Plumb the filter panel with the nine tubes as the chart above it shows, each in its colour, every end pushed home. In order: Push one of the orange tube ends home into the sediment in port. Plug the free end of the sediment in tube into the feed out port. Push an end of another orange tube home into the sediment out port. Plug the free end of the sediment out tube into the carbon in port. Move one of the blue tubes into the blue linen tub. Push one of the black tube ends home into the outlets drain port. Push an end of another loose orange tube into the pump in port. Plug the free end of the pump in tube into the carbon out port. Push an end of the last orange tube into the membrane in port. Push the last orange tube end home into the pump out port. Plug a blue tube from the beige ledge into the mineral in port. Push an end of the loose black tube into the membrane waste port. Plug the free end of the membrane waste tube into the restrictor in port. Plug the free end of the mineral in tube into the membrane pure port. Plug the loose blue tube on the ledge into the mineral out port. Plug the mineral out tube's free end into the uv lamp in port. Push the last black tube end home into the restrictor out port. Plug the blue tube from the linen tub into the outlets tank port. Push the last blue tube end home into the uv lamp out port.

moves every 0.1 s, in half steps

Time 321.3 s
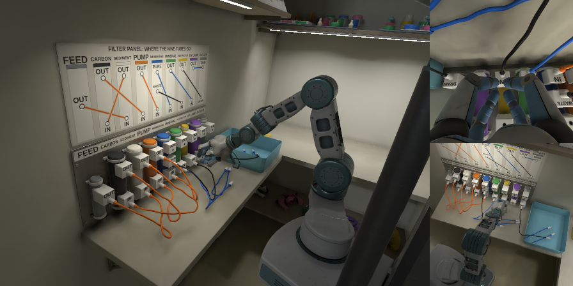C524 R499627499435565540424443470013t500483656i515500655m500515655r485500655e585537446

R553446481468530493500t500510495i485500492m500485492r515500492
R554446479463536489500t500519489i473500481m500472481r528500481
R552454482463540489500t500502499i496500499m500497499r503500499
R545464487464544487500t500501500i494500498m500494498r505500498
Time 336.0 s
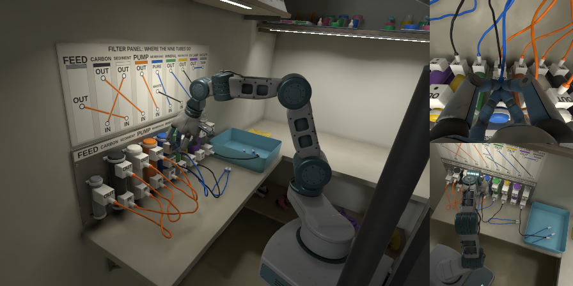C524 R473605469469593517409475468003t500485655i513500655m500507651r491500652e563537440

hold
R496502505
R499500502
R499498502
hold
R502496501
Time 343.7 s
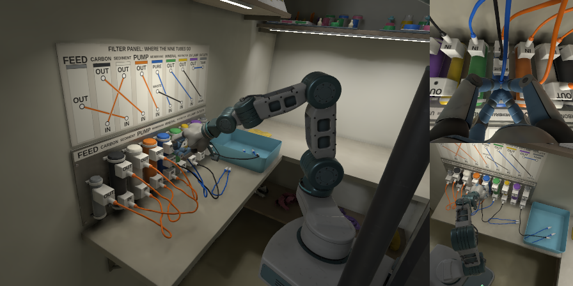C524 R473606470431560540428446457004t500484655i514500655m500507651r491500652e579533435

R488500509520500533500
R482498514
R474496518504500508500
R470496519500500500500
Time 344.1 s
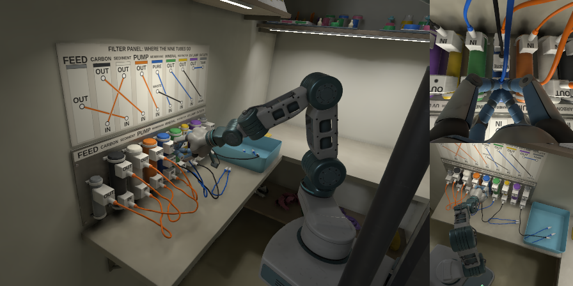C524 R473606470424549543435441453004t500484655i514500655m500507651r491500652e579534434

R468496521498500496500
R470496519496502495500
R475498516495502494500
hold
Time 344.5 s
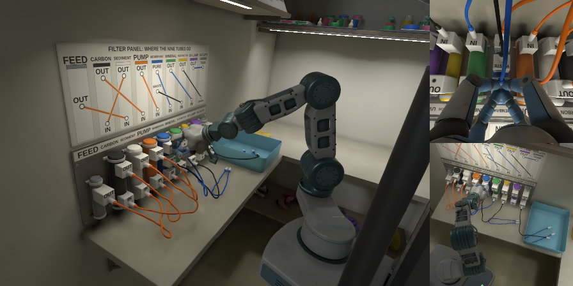C524 R471605471429556541430444456004t500484655i514500655m500507651r491500652e578533435

hold
hold
hold
R478500516506500512500
R475500516509500517500
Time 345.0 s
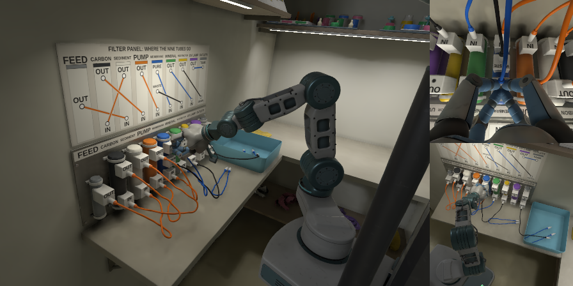C524 R471605471428556541431444455004t500484655i514500655m500507651r491500652e578534435

R474500518511500519500
R474500518509500517500
R472498519504500508500
R479498517498500496500
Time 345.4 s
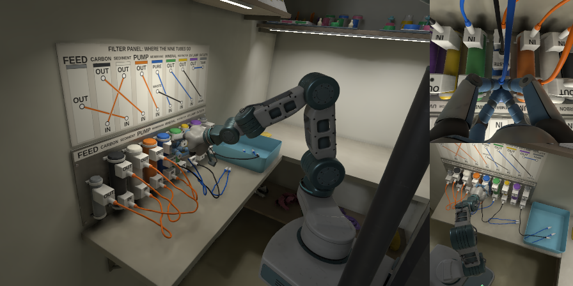C524 R471605471424549543435441453004t500484655i514500655m500507651r492500651e578534435

R476498517495500491500
R476498514496502492500
R476498514498502496500
hold
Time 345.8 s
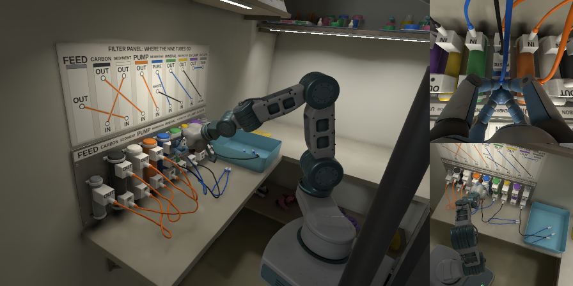C524 R471605471429557541430444456004t500484655i515500656m500507651r492500651e578534435

Ri455500457r536500467
hold
hold
R481500511
R487500507
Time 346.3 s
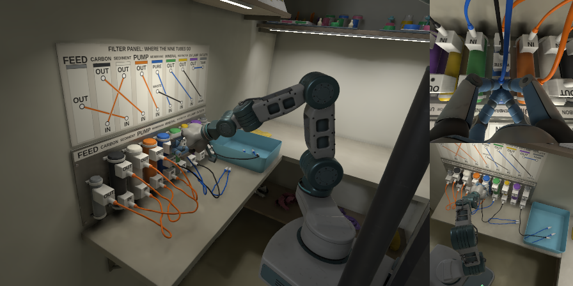C524 R471605471428556541430444456004t500484655i515500656m500507651r492500651e578534435

R494500505502500501500
R499502502500500500500t500531477i456500458m500465466
R501500498t500523484i465500471m500474478r527500479
R504498498t500508496i487500491m500495497r506500497
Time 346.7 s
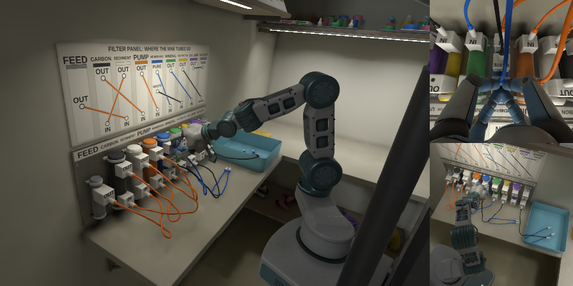C524 R471605471428556541430444456004t500484655i515500656m500508651r491500651e579533435

R509490495t500495502i505500501m500513505r489500505
R517482491t500493503i508500502m500514506r487500506
R532478492497504498500t500493503i510500503
R544480499491508495500t500498502i504500502m500505503r495500503
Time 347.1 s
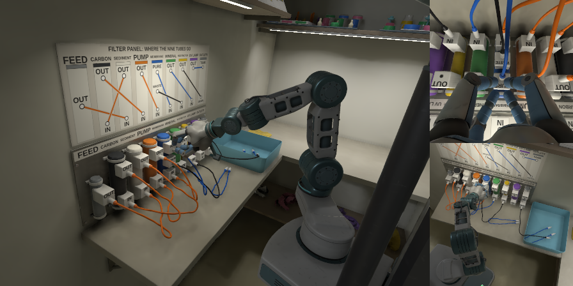C524 R476601470430557542429444458024t500478658i522500657m500521657r480500657e583532435

R561484510482518494500t500509496i486500494m500488494r512500494
R576490519476526492500t500504499i496500500m500497500r502500500
R584496525473534489500t500512494i483500491m500483491r517500491
R587498532471538488500t500497501i504500502m500505502r496500502
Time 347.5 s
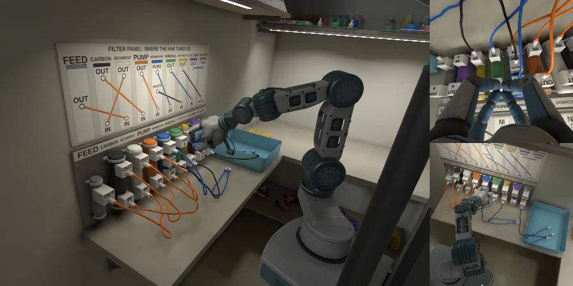C524 R492600474442569544420443483006t500487654i511500653m500511653r489500653e594531435

R578498540473540489500t500509496i486500493m500487493r513500493
R567498547476542489500t500494503i508500504m500508504r492500504
R553500556479544488500t500503498i494500497m500493497r506500497
R541500562481546488500t500495503i508500504m500506504r493500504
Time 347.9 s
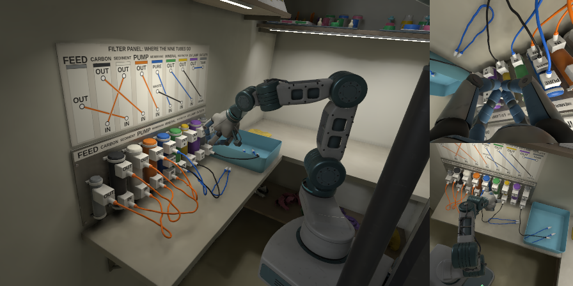C524 R506600485462580546416449518008t500486655i512500654m500512654r488500654e598531435

R535500565483546489500m500505503
R534502564486546489500
R534512564490546490500
R531528562493544489500
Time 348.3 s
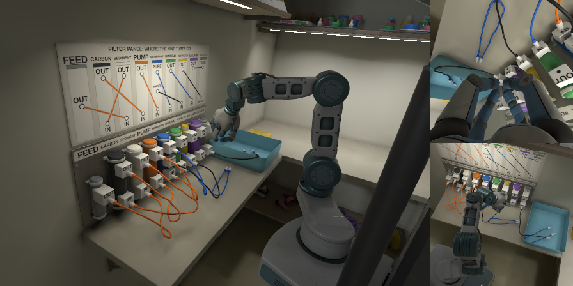C524 R514602498484587547424459550017t500482657i518500658m500518657r483500657e588532437

R527558559496542492500
R525586555498540493500r499500500e440524532
R524606554501538493500e436532536
R525612552502536491500e431538540
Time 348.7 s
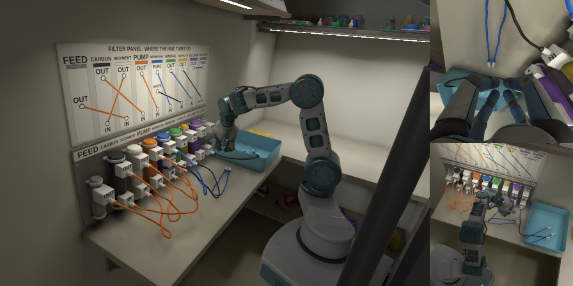C524 R520620510503588547440464571017t500482657i518500658m500518658r482500657e574536444

R522612550503534492500
R518604545504532495500
R514580534505524496500
R508550522504516498500
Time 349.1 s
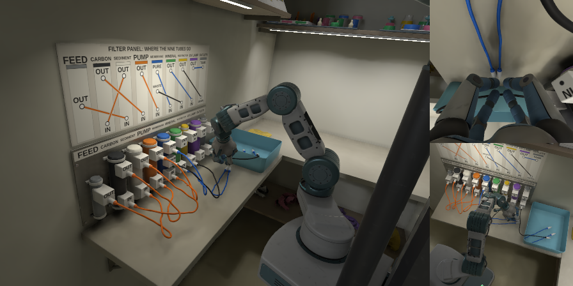C524 R524640519516587547454464581017t500482657i518500658m500518658r482500657e560545452

R504522511
R502506504
hold
hold
hold
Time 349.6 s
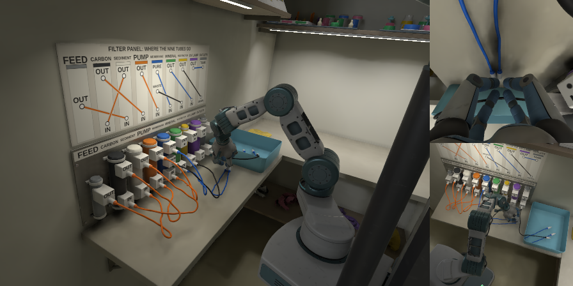C524 R525642520517586547456464582017t500482657i518500658m500518658r482500657e559547454

hold
R503508502506500499500t500497500i502500500m500503500r498500500
R505514506514502498500
R506522512523502500500t500498500m500502500r498500500
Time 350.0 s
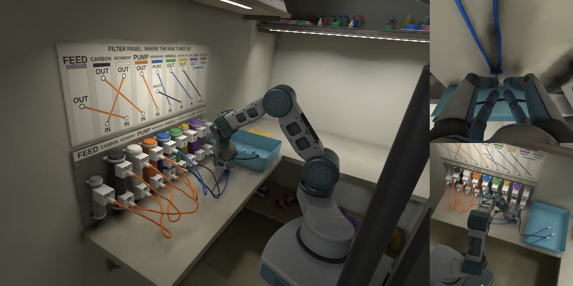C524 R525644521518583553456459580022t500480657i520500658m500520658r480500657e557548453

R505526514526500500500i501500500
R504528511521498499500
R499524507513494500500
R495518504506488499500
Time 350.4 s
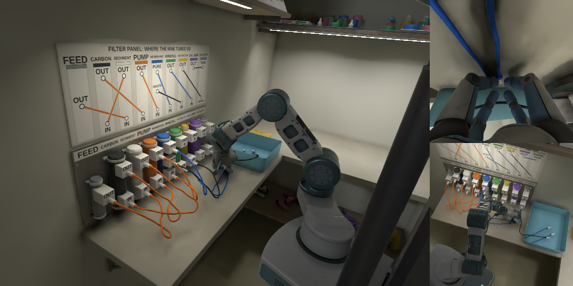C524 R526649523516575564454449573021t500480657i520500658m500520657r480500657e553551452

R492512504503482500500
R492510504500484500500
R493508502499490502500t500498501m500501500
R497504500
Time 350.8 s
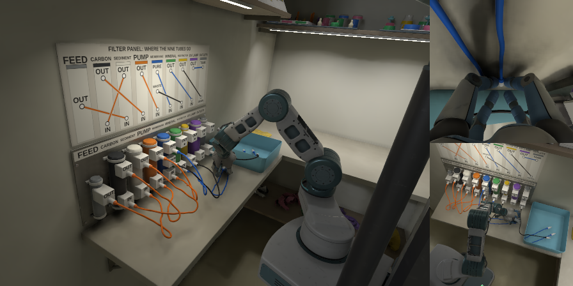C524 R524650524511575565447449568022t500480657i520500658m500521657r480500657e554552452

hold
hold
R500504497
R500506497t500504500i495500500m500495500r505500500
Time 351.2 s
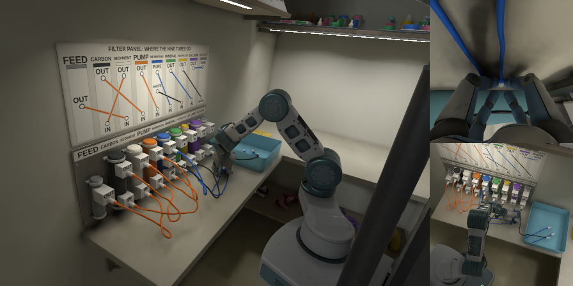C524 R524651524510575565447448568022t500480657i520500658m500521657r480500657e554552452

R498506499t500504500i499500500
R498506499t500502500m500497500r502500500
Rt500514492i477500487m500480488r520500488
Rt500526483i459500471m500464472r536500472
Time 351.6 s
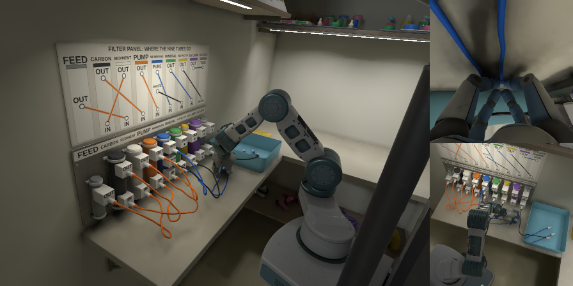C524 R524651523510575565447449568007t500484656i518500657m500510654r490500654e554552452

Rt500535473i449500453m500455457r545500457
Rm500461462r539500462
Rt500531476m500462463r538500463
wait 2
R499502494
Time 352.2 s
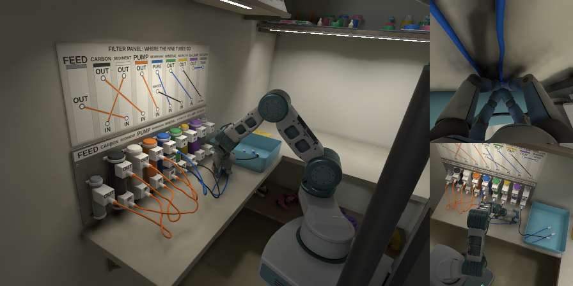C524 R524651523510575565447448568003t500486655i517500657m500508652r492500652e554552452

R499502489
R496498482
R494488478498498499500
R496466476497494498500
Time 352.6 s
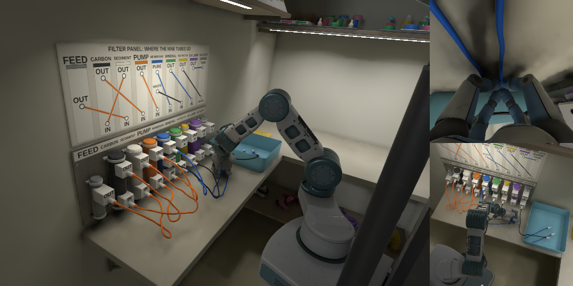C524 R523650520510575565447449568003t500486655i517500657m500508652r492500652e554551451

R497448475494488495500
R497442468485474493500
R498444460479462491500
R499446456477454490500
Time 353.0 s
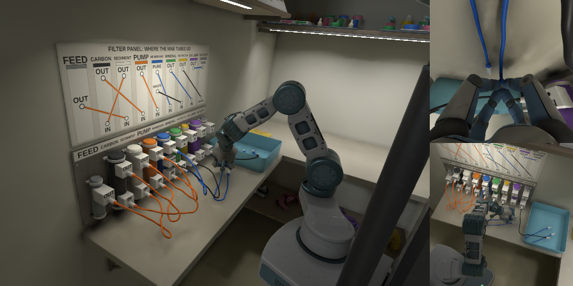C524 R522639513503581559433458561003t500486655i517500657m500508652r492500652e565542446

R494448452477450490500
R494450452479448491500
R495450451479446494500
R497450452482446496500
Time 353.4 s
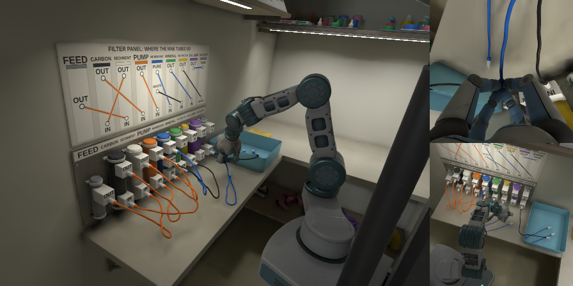C524 R521629502488589544412470537003t500486655i517500657m500508652r492500652e581535442

R497450452484446498500
R495450451486444502500
R492450451489444504500
R484452455494448508500
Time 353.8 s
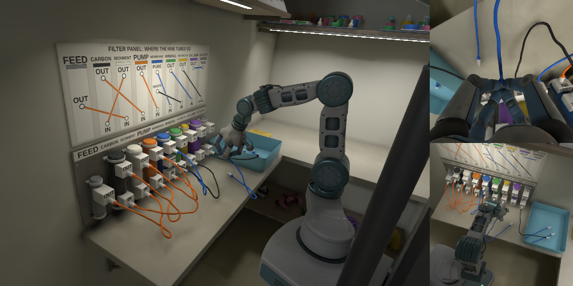C524 R519618491473592528404471502003t500486655i517500657m500508652r492500652e595532439

R468456460500454510500
R437462467507468513500
R411468474514480518500
R395474482518488519500
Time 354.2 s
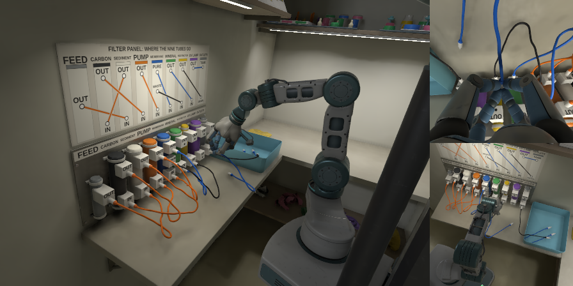C524 R507610484458587524410463477003t500486655i517500657m500508652r492500652e596532437

R399478487519494518500
R416484498515498514500
R438490505508500509500
R463496512505500504500
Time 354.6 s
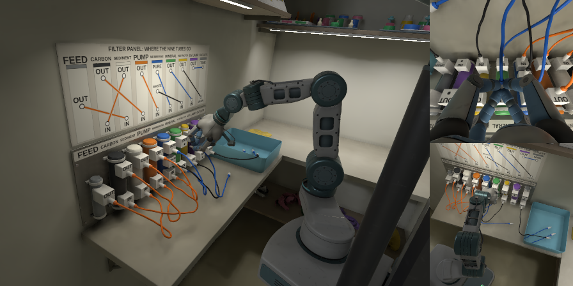C524 R489606483449580531414458470003t500486655i517500657m500508652r492500652e586532439

R479498511
R489500507
hold
hold
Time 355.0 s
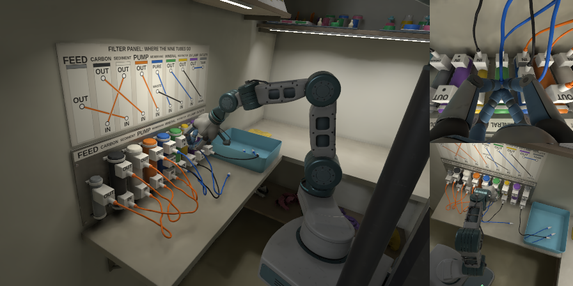C524 R486606485449580532415458469003t500486655i517500657m500508652r492500652e583533439

R500500500
hold
hold
hold
